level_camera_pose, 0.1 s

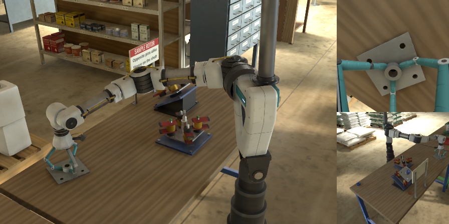R -440 1003 1310, 0 100 0, -32 0 -95, 33, tips 0 -22 166, 21 12 167, -20 12 167. Base. Camera 988, -1 48 88, 100 1 0
R390751578500600500468500405033t500500500i500500500m500500500 B500500500

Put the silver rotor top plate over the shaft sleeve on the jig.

R390749577500600500468500405018t500514493i482490490m517490490
